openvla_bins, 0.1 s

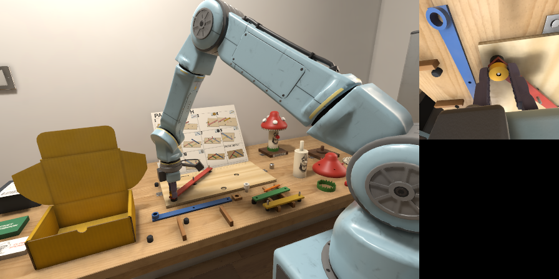R -118 178 676, 5 96 28, -42 -24 88, 26. Base. Camera 403, -5 -96 -29

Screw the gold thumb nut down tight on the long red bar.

126 128 128 130 170 141 66 128 128 128
